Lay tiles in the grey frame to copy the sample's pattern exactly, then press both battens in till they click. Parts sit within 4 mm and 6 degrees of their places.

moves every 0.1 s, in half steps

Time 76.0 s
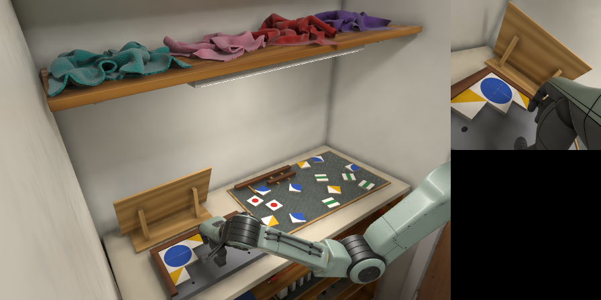C529 R483678411490599514453483587034t520520634i521593635m508552589r486548580e582663384

R608500565496504495500
R613500567496504495500
R613500567496506495500
R613500567496506495500
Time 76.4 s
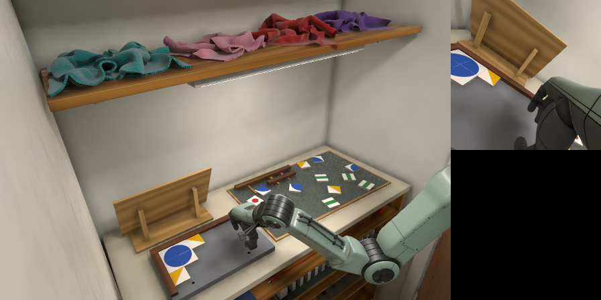C529 R508678425492599511455487588034t520520634i521593635m508552590r486548580e598675390

R613500567498504494500
R613500567498504494500
R611500568496504495500
R612500570496504495500
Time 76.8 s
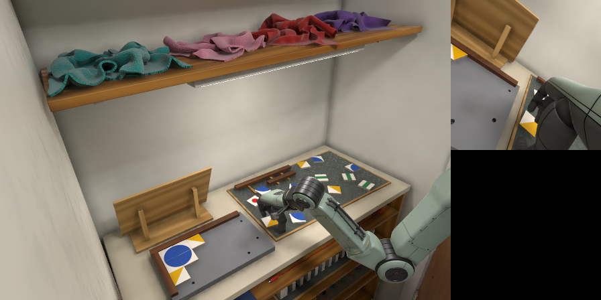C529 R533677439494600508457490590034t520520634i521593635m508552590r486548580e613682396

R614500568496506495500
R613500567496506495500
R613498567496504495500
R613500567496504495500
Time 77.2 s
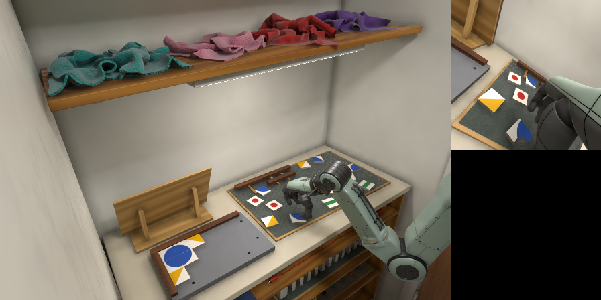C529 R558677453496600505460494591034t520520634i521593635m508552590r486548580e626685399

R608500565496504495500
R603498562496504495500
R598502559497504497500
R591508554499504496500
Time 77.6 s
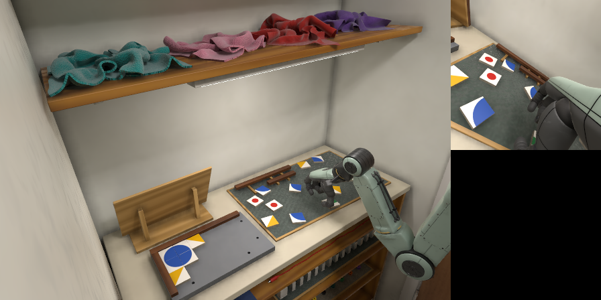C529 R581677466498600501462498592034t520520634i521593635m508552590r486548580e636687401

R585512551499504496500
R566524541497504497500
R546534529
R523526515
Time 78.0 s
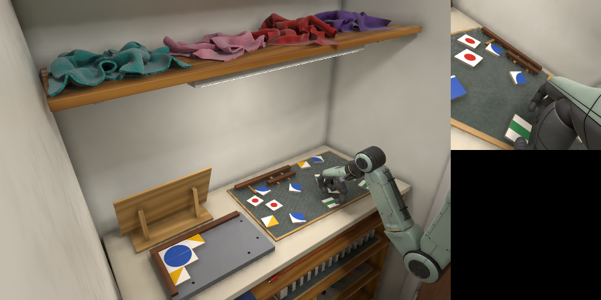C529 R595683473499600499464500593034t520520634i521593635m508552590r486548580e643688399

R508510503
hold
hold
R499520498
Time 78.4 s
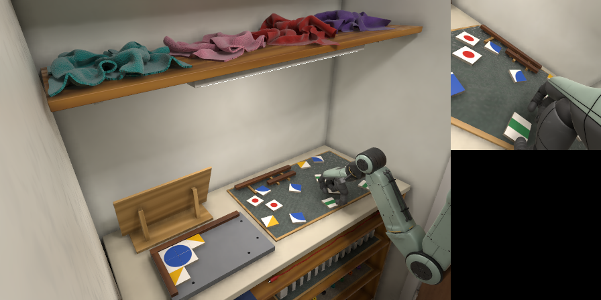C529 R595683473500600500464500593034t520520634i521593635m508552590r486548580e644688398

R499540498
R500538500
R500524500
R500512500
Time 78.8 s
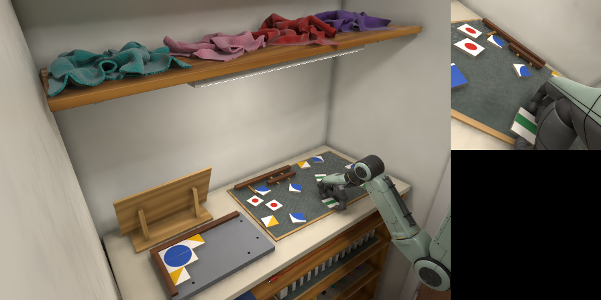C529 R595690473500600500464500593034t520520634i521593635m508552590r486548580e647688393

Rt501500500
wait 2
R500512500t502503495i501496495
R500516500t502507495i501493495
R498518501t502510496i502490496
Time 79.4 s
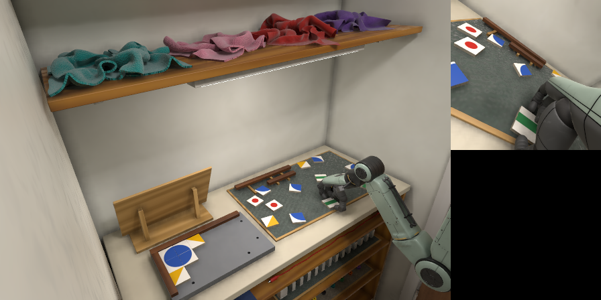C529 R595691473500600500464500593030t521522630i522590631m508552590r486548580e648689392

R498514501t500501502i500500501
R500514500t500501502i500498501m500500498r500500498
Rt500504502i501495500m500500496r500500496
Rt500504501i501494499
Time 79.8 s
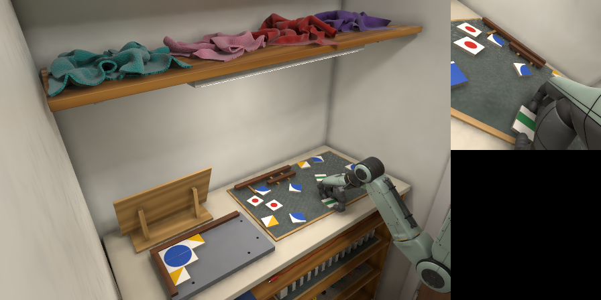C529 R595692474499600501464499593028t522524630i522589631m508552588r486549579e648688391

Rt500506499i501492498m500500496r500500496
R499510498t500507498m500500496r500500497
R499502498m500500496r500500497
R500490500m500500496r500501497
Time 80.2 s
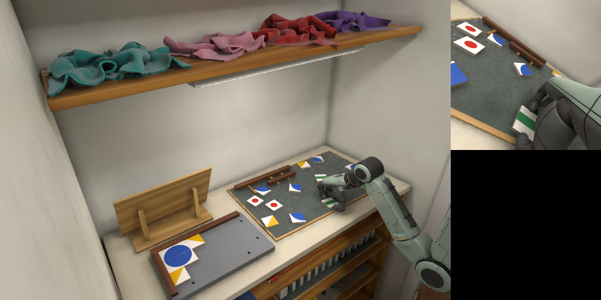C529 R595692473500600500464500593027t522524629i522588630m508552582r486549573e648689392

R499472498
R493444495m500500496r500501497
R481428487
R452446472502498499500t501507498m500501497r500501497
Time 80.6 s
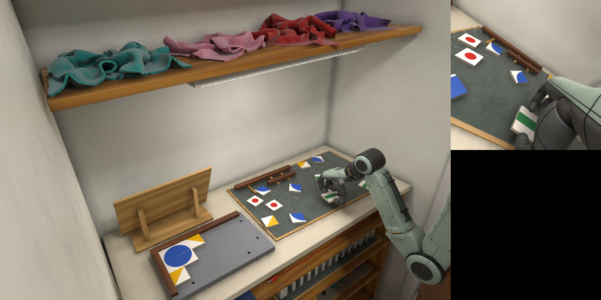C529 R593681472500600501464499593027t522524629i522588630m508552578r486550570e642688399

R424470454503496500500
R412484444504496502500
R409492443t500507498m500501499r500501499
R406498443503496503500
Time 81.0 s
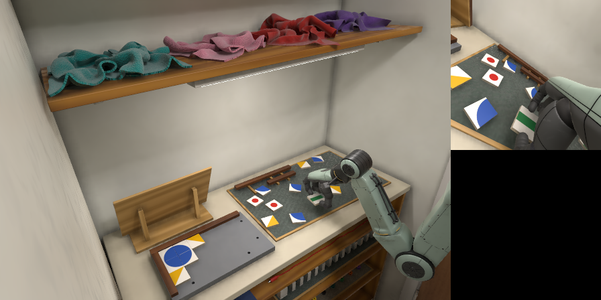C529 R574677461500600504462497592027t522525629i522588630m508554576r486551568e634687401

R402500441503496503500
R401500437503496503500
R397500435503496503500
R394500435504496505500
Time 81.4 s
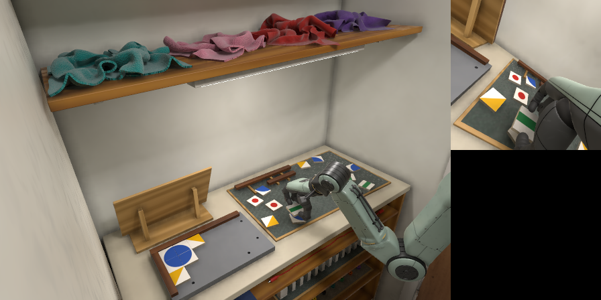C529 R555677450498600506460494591027t522525629i522588630m508554576r486551567e624685399

R394500435504494505500
R396500434503494503500
R396500434503496503500
R394500435504496505500
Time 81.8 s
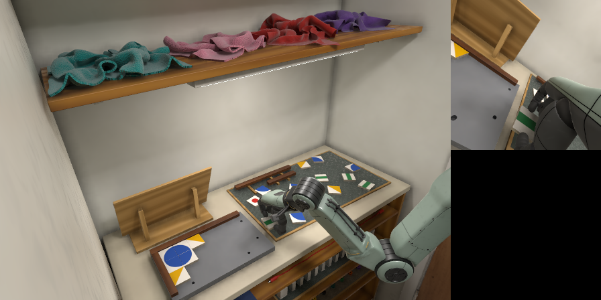C529 R528677434497599510457490590027t522525629i522588630m508554576r486551567e610681395

R394498435504496505500
R394498435504494505500
R396500437504494505500
R396500437504496505500
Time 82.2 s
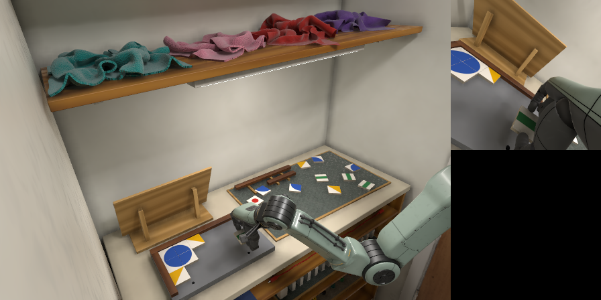C529 R504677420494599513454486588027t522525629i522588630m508554576r486551567e596673389

R394500438504496505500
R396502437504496505500
R401506440502496506500
R409510446501494504500
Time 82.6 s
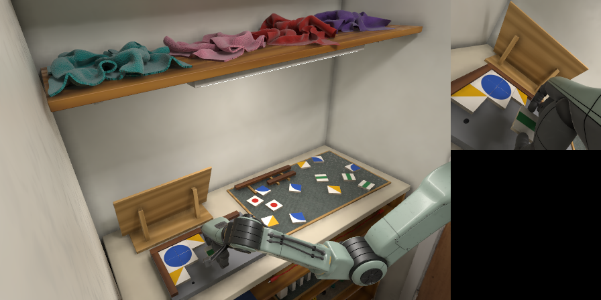C529 R480677406492598517452482586027t522525629i522588630m508554576r486551567e581662381

R432520461501496504500
R455526475501498504500
R479518491
hold
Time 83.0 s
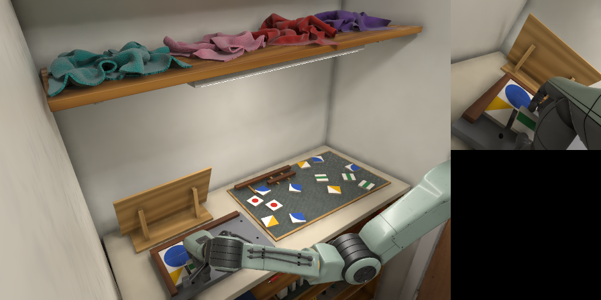C529 R469682400491598518451480585027t522525629i522588630m508554576r486551567e575656378

R501500504
R500500503
hold
R501502502
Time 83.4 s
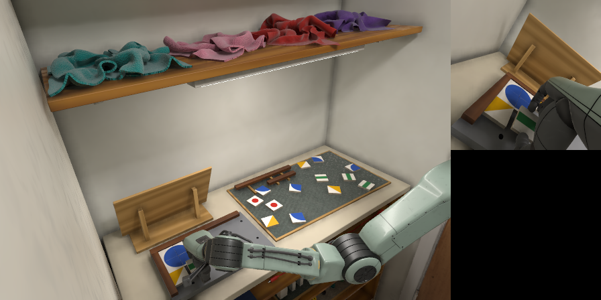C529 R469682400490598517451480585027t522525629i522588630m508554576r486551567e575656378

R501512502
R498522501
R497522503
R496514501
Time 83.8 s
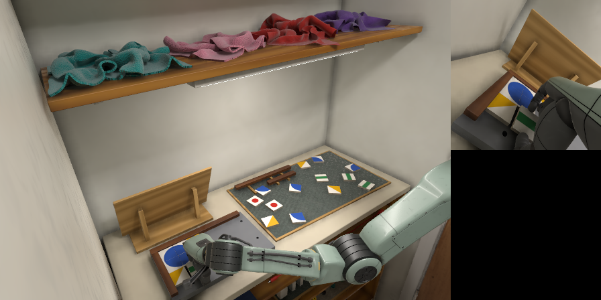C529 R469686400490598517451480585027t522525629i522588630m508554576r486551567e576657379

R496506501
R496502501
R496500501
hold
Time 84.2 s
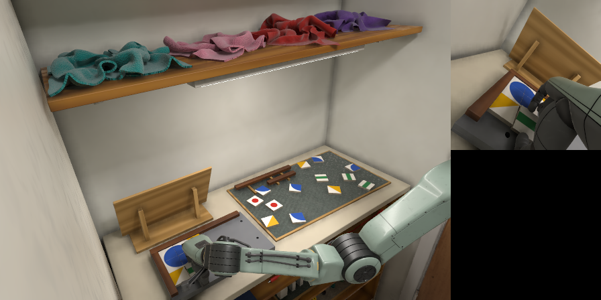C529 R468687400490598517451480585027t522525629i522588630m508554576r486551567e575656379

hold
hold
Rt500503499i501496499
R501502502t499500500i500499500
R501498502t500499500i500501500
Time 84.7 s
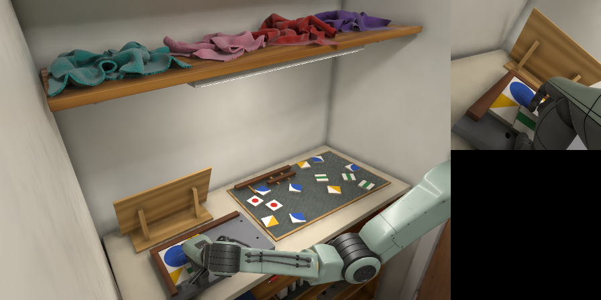C529 R468687400490598517451480585028t522524629i522589631m508554576r486551567e575656379

R501494502
R500490500t500499500i500501500
R500490500501498502500t500498500
R497492505t500495505i499504506
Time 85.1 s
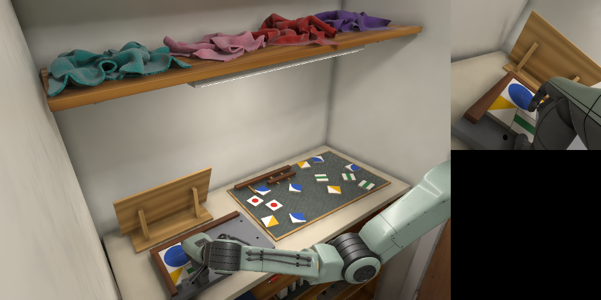C529 R468685401489598518450479584031t522522629i522590631m508554576r486551567e575656379

R493498511t498496505i499503505m500499506r500498505
R495496510t498498504m500499507r500497507
R498490504m500500507r500498509
R500474500m500499506
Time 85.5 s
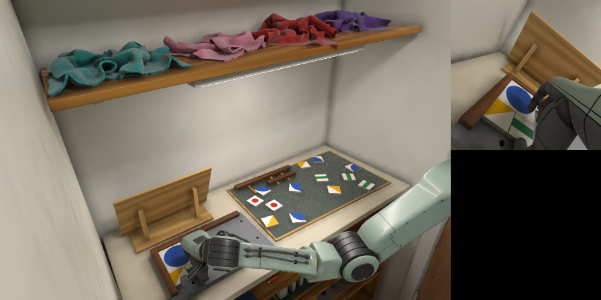C529 R467683402489598518450479584035t520519634i521593636m508553583r486549576e574655379

R507464502t501501500m500499505
R535474520499500498500m500499504r500500502
R568490539m500500503r500500502
R585498551499498498500
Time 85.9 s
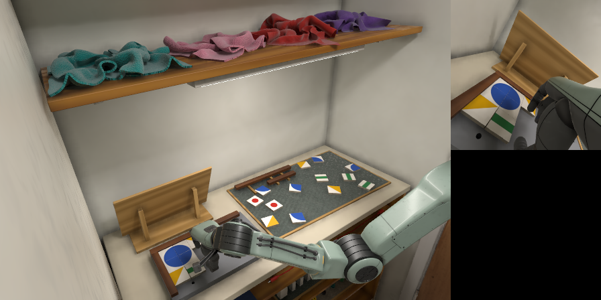C529 R477678407489598517450480584034t521520634i521593636m508552588r486549579e579660382

R594498554497496497500r500500501
R600498559497496497500m500500501
R606500562497496497500
R611500565496498495500r500500501
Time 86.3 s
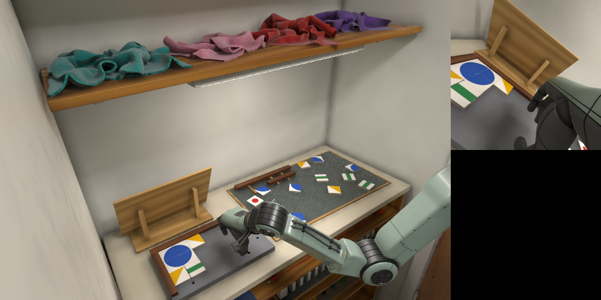C529 R500678420490598514447482583034t521520634i521593636m508552590r486549579e595673388

R613498567496498495500
R611498565497496497500
R610500567499496496500
R610500567498498494500
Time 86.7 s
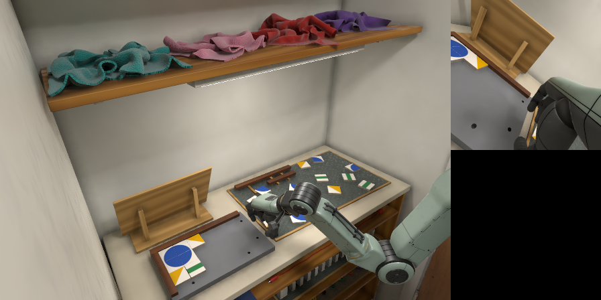C529 R524677434491599512444485582034t521520634i521593636m508552590r486549580e612681394

R610500567496498495500
R610500569496496495500
R610500569496496495500
R604500566
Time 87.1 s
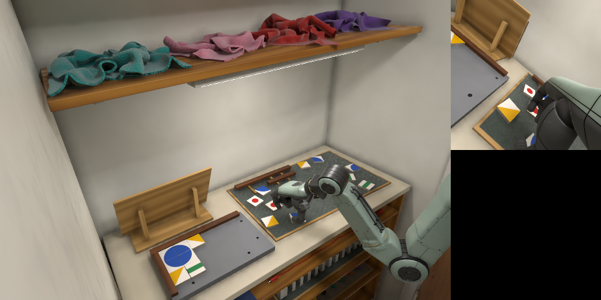C529 R546677447493599509442489580034t521520634i521593636m508552590r486549580e627686398

R597500561499498496500
R592500558498498494500
R589500555496498495500
R587500555497498497500
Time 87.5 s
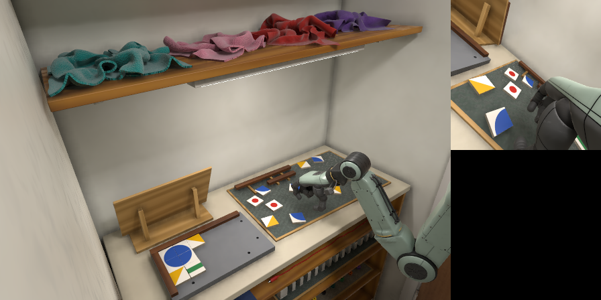C529 R567677459494600506440492579034t521520634i521593636m508552590r486549580e636687400

R585500553499498496500
R584500552499498496500
R583500550
R583500550497498497500
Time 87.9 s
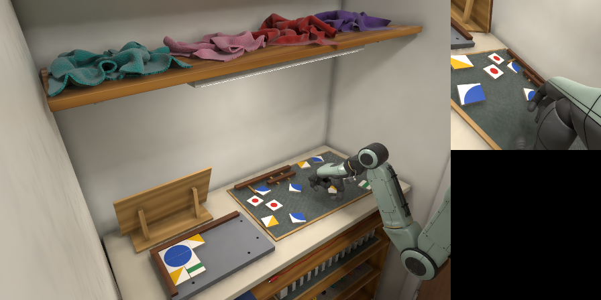C529 R589677471496600504438494578034t521520634i521593636m508552590r486549580e642688401

R583500550497498497500
R585500551499498496500
R587500549499498496500
R590500549
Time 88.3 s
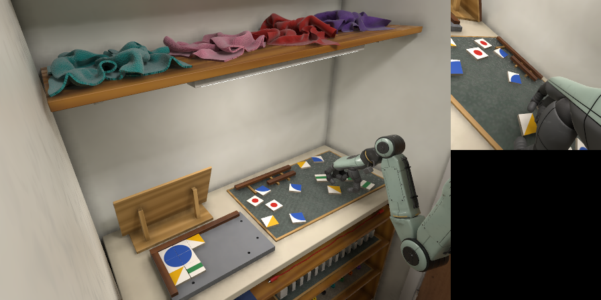C529 R609677482497600503436496577034t521520634i521593636m508552590r486549580e645687406

R598500556497506497500
R606502559496510495500
R607508561
R601518556499500496500
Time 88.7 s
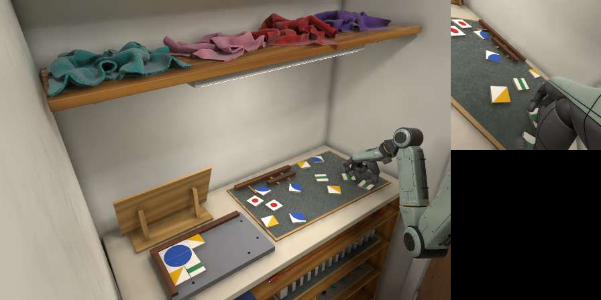C529 R632678495499600501439499579034t521520634i521593636m508552590r486549580e650685415

R574528540499490496500
R541532523500486497500
R515522508502490499500
hold
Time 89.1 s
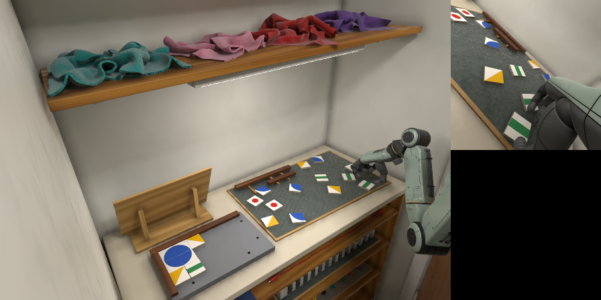C529 R641684499500600500433500574034t521520634i521593636m508552590r486549580e654685417

hold
R500500500
R500504500
R500522500
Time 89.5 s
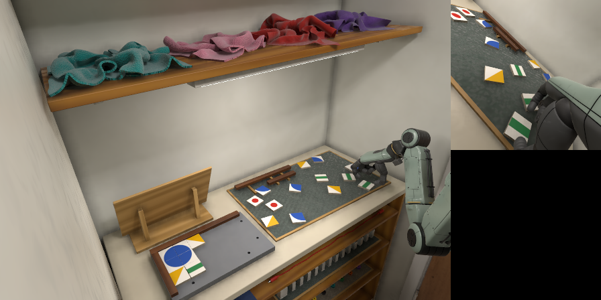C529 R641684499500600501433500575034t521520634i521593636m508552590r486549580e654685417

R500538500499500498500
R500534500
R500524500
R500512500
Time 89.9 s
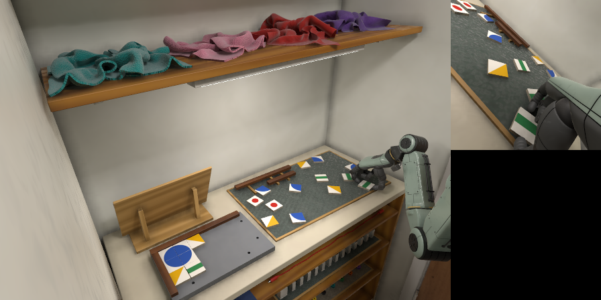C529 R641690499500600500433500574034t521520634i521593635m508552590r486549580e653686413

hold
hold
R500514500t501502497i501498497
R500518500t501505495i501494495
R497520500t501509495i501491496
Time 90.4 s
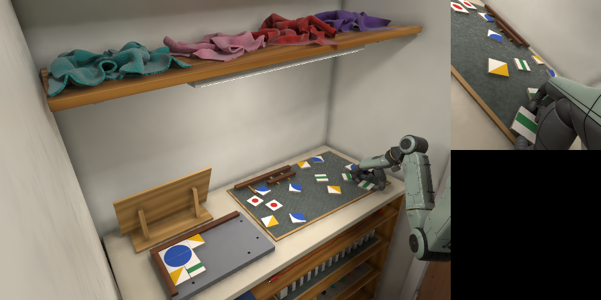C529 R641691499501600500433500574031t521522631i522591632m508552590r486549580e653686412

R497518500t501510498
Rt500499502i500499501m500500499r500500499
Rt500501502i500496500m500500497r500500496
Rt500503501i501494499m500500496
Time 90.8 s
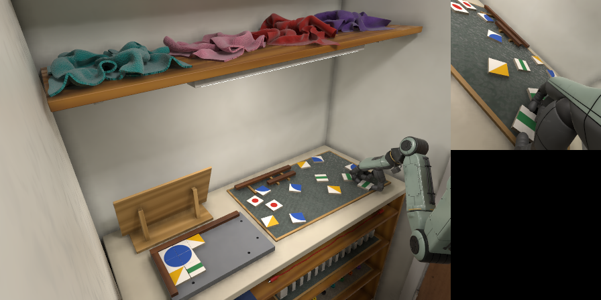C529 R641691499500600502433498575027t521525630i522590631m508552588r486549579e653686411

Rm500500496r500500496
R502510499496500498500t501506497i501491498m500500496r500500497
R500504500m500500496r500500497
R500492500m500500496r500501497
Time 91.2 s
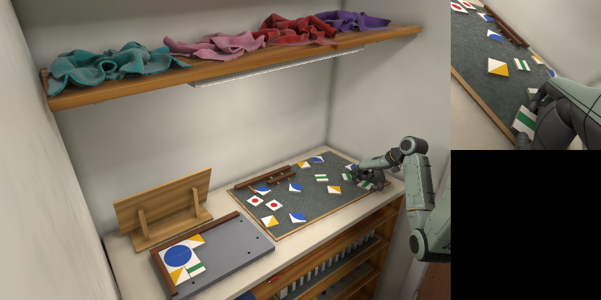C529 R641691499500600501434499575026t522525629i522589630m508552583r486549574e653686412

R500476497
R493446495499506498500m500500496r500501497
R478428490500512500500
R441444471m500500497r500501497
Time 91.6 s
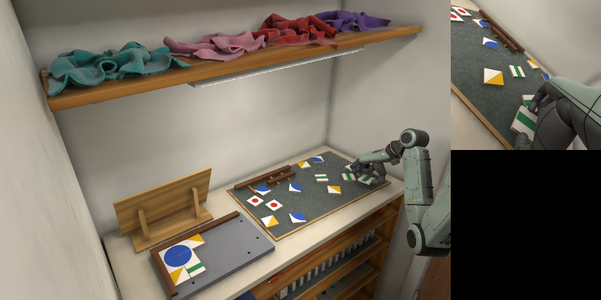C529 R638681498500600500437500578027t522525629i522588631m508552578r486550570e653685417

R409468452501500502500m500501498r500501497
R394486444503486503500
R391496443503470503500
R391500443501458504500
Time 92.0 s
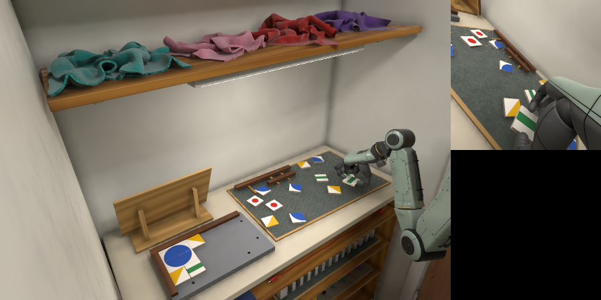C529 R616677487499600502430498571027t522525629i522588631m508553577r486551568e647686413

R392500445500450506500
R392500445500454506500
R389500445502460506500
R388500443502466506500
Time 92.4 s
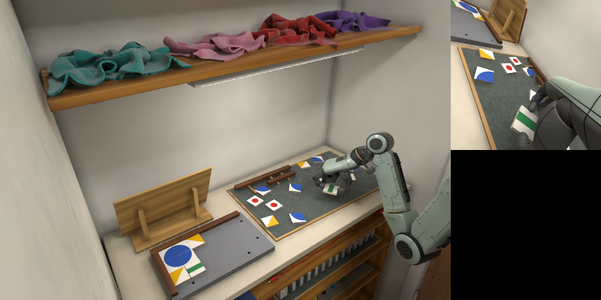C529 R595677476497600502412496547027t522525629i522588631m508553577r486551568e641686412

R389500445500470506500
R391500446498472507500
R391500446499474508500
R391502443501474507500
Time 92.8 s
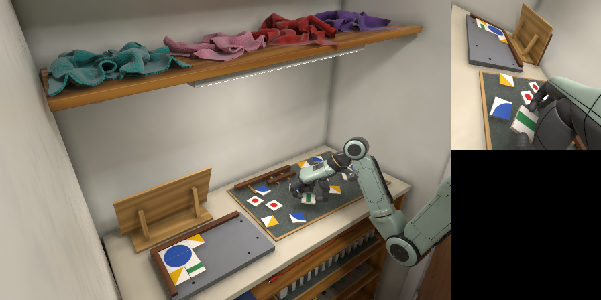C529 R567677463493600502403493524027t522525629i522588631m508553577r486551567e634685412

R391500443501472507500
R391500446500472506500
R389500448498474507500
R389500445498474507500
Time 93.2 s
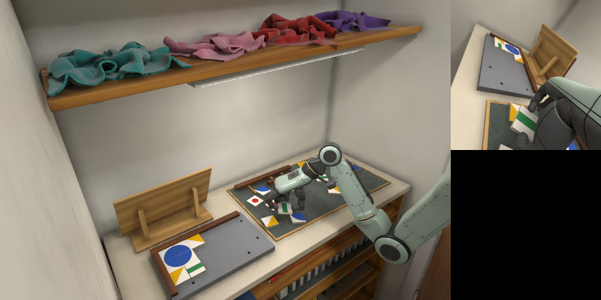C529 R542677451490599500401490503027t522525629i522588631m508553577r486551567e624682413

R389500445499474508500
R388500446499474508500
R389500448500472506500
R391498446500472506500
